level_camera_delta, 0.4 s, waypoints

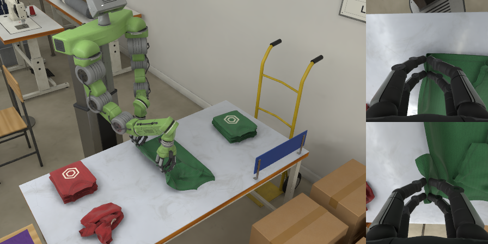R -97 1219 1354, -11 99 -6, 88 12 47, 0, tips 19 -6 147, 18 9 146, -18 6 146, -18 -9 147. L -269 1277 1643, -14 99 -10, 79 17 58, 0, tips 18 6 146, 18 -9 148, -18 -7 148, -18 8 146. Base. Camera 1322, 0 57 82, 100 1 0

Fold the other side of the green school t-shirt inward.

R529487520498485505500t500533478i500457468m500458467r500544466 L508497506495500507500t500469479i500546464m500545464r500458468 B500501500
